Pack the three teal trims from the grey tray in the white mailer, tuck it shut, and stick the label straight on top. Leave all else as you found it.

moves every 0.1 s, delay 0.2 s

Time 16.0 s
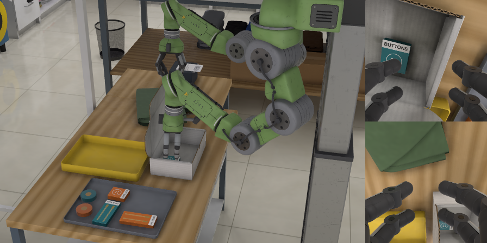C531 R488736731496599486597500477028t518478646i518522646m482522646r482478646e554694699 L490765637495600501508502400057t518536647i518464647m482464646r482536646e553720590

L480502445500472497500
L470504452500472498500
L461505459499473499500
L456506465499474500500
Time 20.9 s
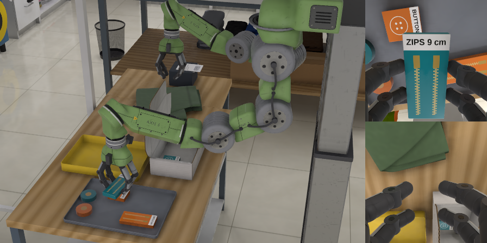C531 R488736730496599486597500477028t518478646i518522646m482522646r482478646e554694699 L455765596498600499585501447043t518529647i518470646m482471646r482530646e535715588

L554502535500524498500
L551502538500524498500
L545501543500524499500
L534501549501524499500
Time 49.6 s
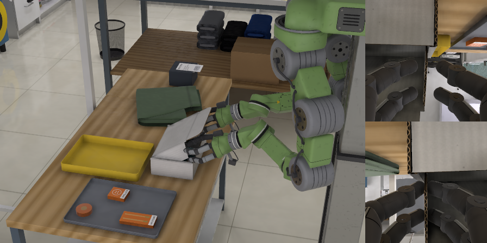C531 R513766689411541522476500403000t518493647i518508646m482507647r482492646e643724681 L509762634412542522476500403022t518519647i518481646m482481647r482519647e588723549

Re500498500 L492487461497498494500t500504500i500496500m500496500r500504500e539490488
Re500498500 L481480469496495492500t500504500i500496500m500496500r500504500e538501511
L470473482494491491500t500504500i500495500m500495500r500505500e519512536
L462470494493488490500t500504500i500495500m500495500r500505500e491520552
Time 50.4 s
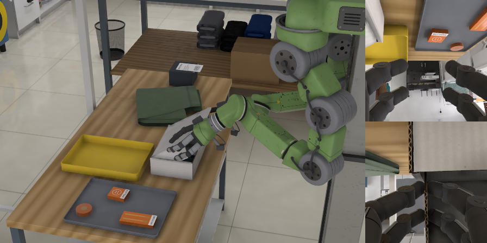C531 R513766688412541522476500403000t518493647i518508646m482507647r482492646e643723681 L490746618424565497495490401044t518530647i518470647m482470647r482530647e591727568

L477507538491487484500t500505500i500495500m500495500r500505500
L481511539491488484500t500504500i500495500m500496500r500504500
R500500500 L483513539492488485500t500505500i500495500m500495500r500505500
L482513539492488485500t500504500i500496500m500495500r500504500
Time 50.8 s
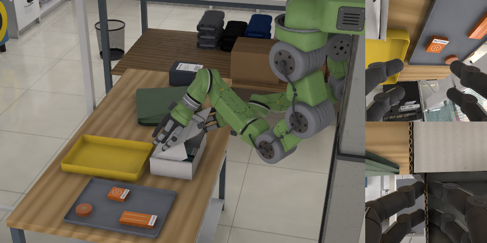C531 R513766689412541522476500403000t518493647i518508646m482507647r482493646e643723681 L480749633444579474511476403055t518536647i518465647m482465647r482535647e564724596

L482514539493488484500t500505500i500495500m500494500r500505500
L483513537493489486500t500504500i500495500r500505500
L485512532494491488500t500505500i500494500m500495500r500506500
L487511529496492489500t500501500i500498500m500499500r500502500
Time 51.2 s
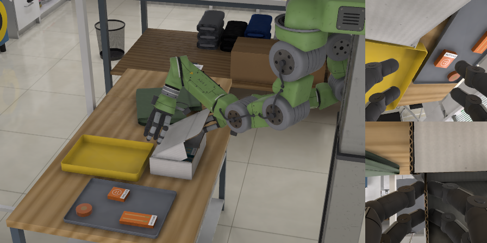C531 R513766689412541522476500403000t518493647i518508646m482507647r482493646e643723681 L473755649468584456521461410066t518541647i518459647m482459647r482540647e544710619

L492514521497494492500t500505500i500495500m500495500r500505500
L498517514499496495500t500502500i500498500m500498500r500502500
L504518506t500506500i500494500m500493500r500506500
L506514501t500501500i500498500m500498500r500502500
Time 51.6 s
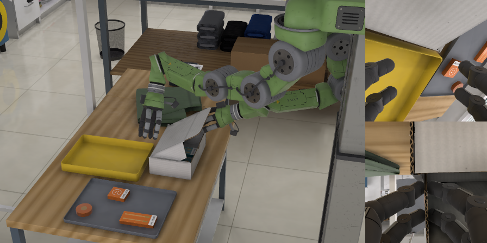C531 R513766689412541522476500403000t518493647i518508646m482508647r482493646e643723681 L470761658484584448525453415075t518546647i518455647m482455647r482545647e530694634

L508511498t500506500i500493500m500493500r500507500
Rt500506497i500495497m500492496r500505498 L509507498t500501500i500498500m500498500r500502500
Rt500503499i500498499m500497499r500502499 L510506497500500500500t500505500i500495500m500495500r500506500
Rt500499500i500501500m500501500r500499500 L509505496
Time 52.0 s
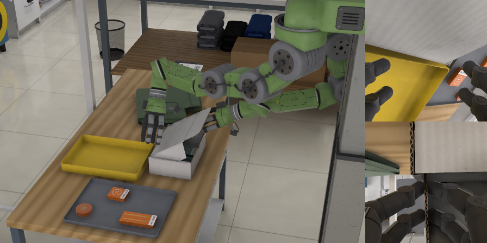C531 R513766689412541522476500403000t518493647i518508646m482507647r482493646e643723681 L473766659484585449525454415085t518550647i518450647m482450647r482550647e532697634

Rm500501500r500499500 L507503497
Rt500498500i500502500m500502500r500498500
Rt500498500i500502500m500502500r500498500
Rt500495500i500505500m500505500r500495500
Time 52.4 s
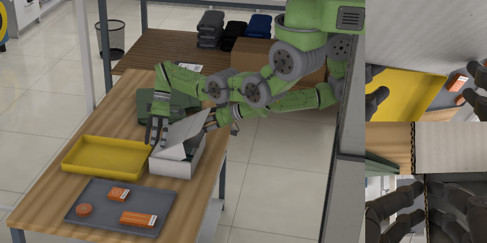C531 R513766689412541522476500403002t518491647i518509646m482509647r482491646e643723681 L475768658484584449525453415091t518553647i518447647m482447647r482554647e534699632

Ri500503500r500497500 Li500499500
hold
Rt500500499i500501500m500501499r500499500
Rt500499499i500502500m500501499r500498500
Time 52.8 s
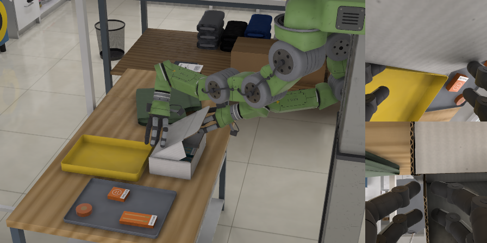C531 R513766689412541522476500403011t518486647i518513646m482514647r482487646e643723681 L475768658484584449525453415092t518554647i518446647m482447647r482554647e534699633

R507496497t500497500i500504501m500502500r500496501
R515492495t500498500i500503500r500497500
R522490493501499500500t500496500i500505500m500505500r500495500 Lt501500500
R524488492503499500500t500499500i500502500m500502500r500498500
R523488491509498499500t500496500i500504500m500505500r500495500
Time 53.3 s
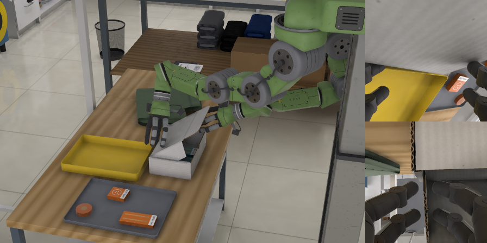C531 R517764688412541522476500403016t518484647i518516647m482516647r482484646e648720684 L475768658484584449525453415092t518554647i518446647m482447647r482554647e534699633

R520487489516496498500i500503500
R519486487524493498500
R519483485530491498500m500501500r500499500
R521482485533491497500
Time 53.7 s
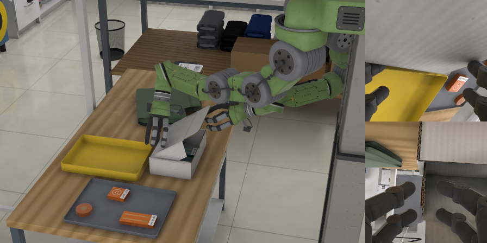C531 R526759684411539524481517403024t518480646i518520646m482520647r482479646e648715704 L475768658484584449525453415092t519554647i518446647m482447647r482554647e534699633

R521483484533491497500 Lt499500500
R516484483534491497500
R510484482534491497500 Lt499499500
R499484482534491497500 Lt500499500
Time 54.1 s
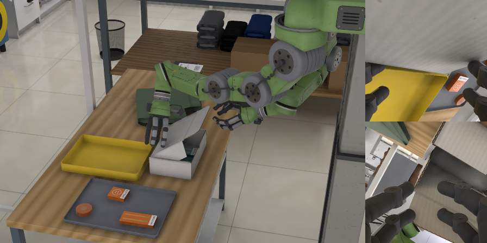C531 R535752678409530527496560420025t518479646i518521646m482521647r482479646e624714728 L475768658484584449525453415093t518555647i518446647m482447647r482554647e534699632

R489485481534491497500
R483485482534491497500e512514477
R481485483533491497500 L501499499e499497501
R483487486528492497500e511508482 Le498493502
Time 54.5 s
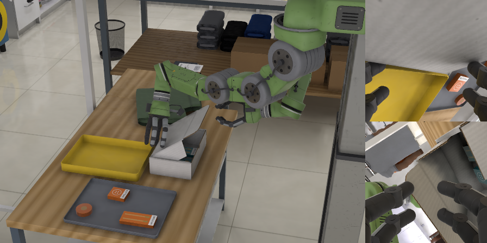C531 R532745671406521527508591458025t518479646i518521646m482521647r482479646e620718723 L475768658484584449525453415092t518554646i518446647m482447647r482554647e534700632

R487490489521494498500
R493495493512496499500
hold
Lt501498501
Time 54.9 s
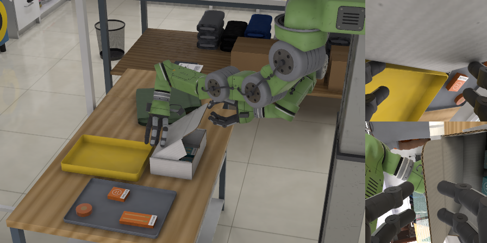C531 R525740666404515524514599495025t518479646i518521646m482521647r482479646e623721717 L475768658484584449525453415093t518555646i518446647m482447647r482554647e534698633

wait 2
Lt501498500
R501499498
R502499497
Lt501498500
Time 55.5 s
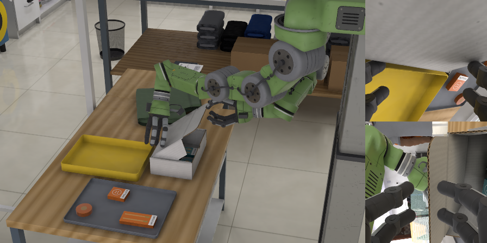C531 R525740666404514523514599496025t518479646i518521646m482521647r482479646e623721717 L475768658484584448524453415093t518555647i518446647m482447647r482554647e533698633

hold
R501500499
Lt500497500
R499501499500500499500m500499500
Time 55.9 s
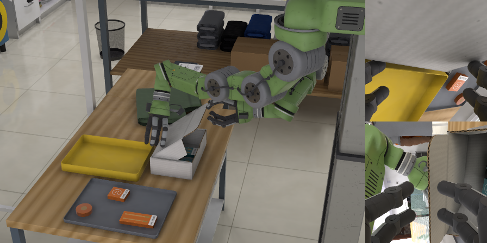C531 R526740665404514523514599496025t518479646i518521646m482521647r482479646e623721717 L475768658484584448524453415093t519555647i518446647m482447647r482554647e534698633

R495502501500500498500t500504499i500494498m500494498r500505498
R491503503499500496500t500501500i500499500m500499500r500501500
R488504503499500495500t500504500i500497500m500497500r500503500
R488505503499500495500t500504501i500497501m500497501r500502501
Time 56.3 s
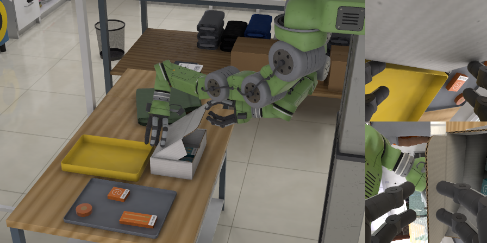C531 R523741666404518523517598496020t518481646i518518646m482518646r482481645e626721715 L475768658484584448524453415092t518554646i518446647m482447647r482554647e534698633

R489506503499499495500m500496500r500503500
R491504503499499496500i500497500m500497500r500504500
Rt500504499i500495499m500495499r500505499
R499500500t500501499i500499500m500499500r500502500
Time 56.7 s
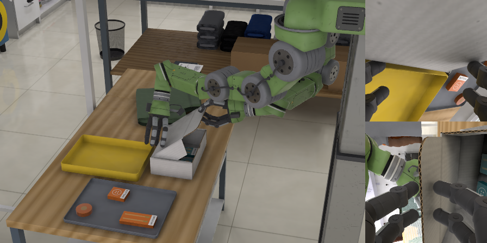C531 R518743668406525523524597494014t518485647i518515646m482515646r482484646e631722708 L475768658484584449524453415092t518554646i518446647m482447647r482554647e534698633

hold
Rt500504501i500497501m500497501r500502501
Rt500504501m500496501r500503501
Rt500504500i500495500m500495500r500504500
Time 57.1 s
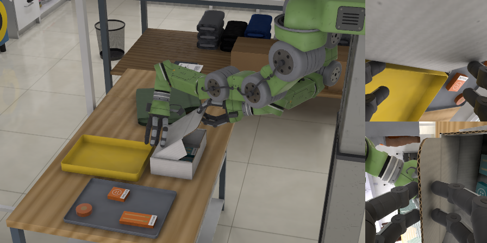C531 R518744668406525522524597494010t518488646i518513647m482513647r482486646e632722708 L475768658484584448524453415092t518554646i518446647m482447647r482554647e534698633

R501499498t500506500i500494500m500499500r500505500
R501500498501500502500i500494499m500500499r500505500
R502502498502500507500t500500499i500499499r500505500 Lt501497501
R504505498503500513500t500504498i500494498m500495499r500503499
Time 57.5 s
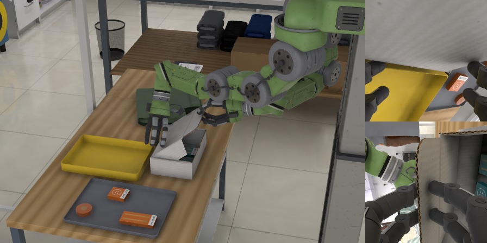C531 R518744668406524523523597495002t518492648i518510648m482511647r482491647e631722708 L475768658484584448524453415092t518554646i518446647m482447647r482554647e534698633

R505508498504500516500t500510495i500487494m500488495r500510495
R506510498504500518500t500515493i500480490m500482492r500516491
R506512497505500519500t500517492i500477488m500480490r500519489 L502500499t500498500
R506514497505500519500t500516492i500478489
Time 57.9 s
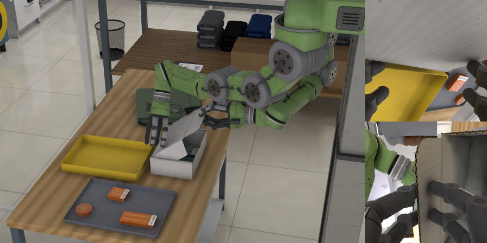C531 R520746668403502523502600500000t518493647i518509647m482509646r482493646e628724710 L475768658484584449524453415091t519553647i518446647m482447647r482554647e534698633

R505514497504500517500 L502500499500500500500
R503513498503500515500 Lt500501500
R501512498503500512500 L502499499
R500512499502500509500 Lt500502500
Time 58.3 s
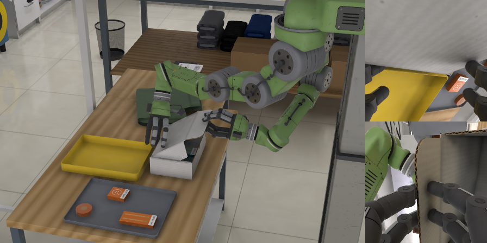C531 R522752667405477522478597505000t518493647i518508647m482508646r482493646e623728705 L475768658484584449524453415090t519552647i518446647m482447647r482554647e534698633

R499511499501500506500 L502499499
R498511499501500503500i500480490m500482491 L502499500
R496512500 L503499500500501499500i500503500
R494512501500501498500i500482491m500484492
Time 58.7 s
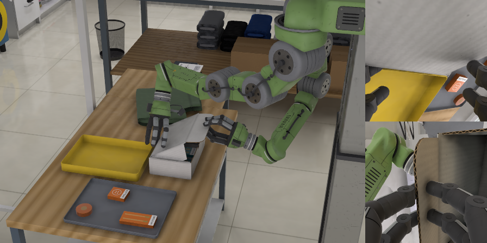C531 R522756667408468522469595507000t518492647i518507646m482507645r482492646e621731700 L475768658484584448526453416095t519554647i518443647m482447647r482554647e534698633

R492510501499501496500 L504500500i500506500
R491508501498500494500 Li500508500
R491506501498500492500t500515493m500483492r500517492 L504500500500502498500
R493504500498500492500 Li500509500
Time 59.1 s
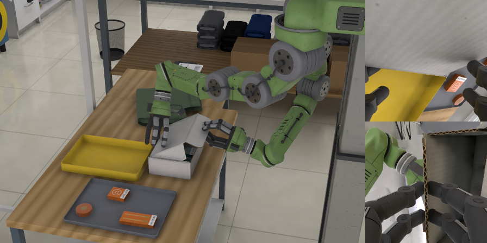C531 R520761668407472522473596506000t518494646i518507647m482508646r482494644e621732698 L476768658484584448526453416096t519554647i518442646m482447647r482554647e534698633

Ri500480490m500480490r500515494
Li500510500
Ri500478488m500478488
Li500511500
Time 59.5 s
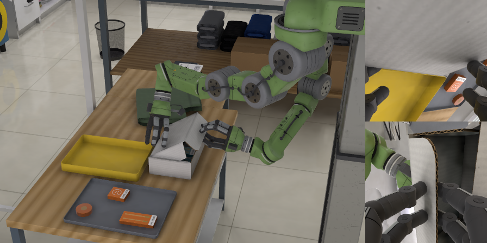C531 R518762668405478523478598505000t518495646i518508648m482509647r482494644e622731699 L476768658484584448526452416095t519554647i518443646m482447647r482554647e534698633

R497500499 Li500511500
R495500500 L503499500499503498500i500512500
R494500500 L503499501499504498500
R493500500500501498500t500513494r500514495 L503499501499505497500i500513501
R493501500t500508496i500486493m500486493r500509497 L503499501499504497500
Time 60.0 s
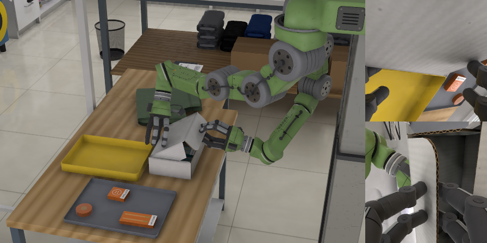C531 R518762668405478523478597505000t518495646i518509648m482509647r482494644e622731698 L476768658484583447525451416095t519554647i518443646m482447647r482554647e534697634

R495502499499501497500t500501500i500497499m500497499r500502500 Li500514501
R497503499499501495500t500499500i500500499m500500499r500500501
R498503499498501493500t500498500i500500499m500500499r500499500
R499503500498501491500t500499500i500498499m500498499
